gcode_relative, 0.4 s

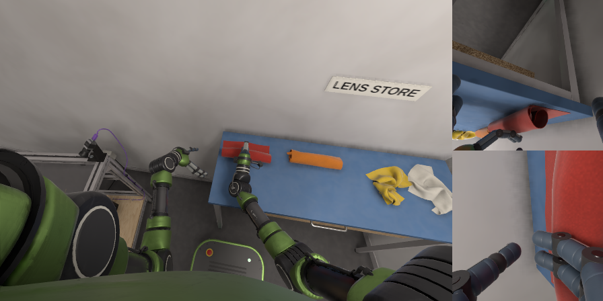R 608 1 911, 91 1 -42, -42 0 -91, 12, tips 0 -15 145, 12 13 146, -12 14 147. L 508 214 878, 30 -57 -77, 88 47 0, 126, tips 0 75 145, 12 -74 147, -12 -74 147. Base. Camera 99 12 1710, 51 9 -86, 17 -99 0

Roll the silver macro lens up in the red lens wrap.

T1 G91 G1 X20.9 Y-0.1 Z1.1 A0.0 B0.0 C0.0 S12.8
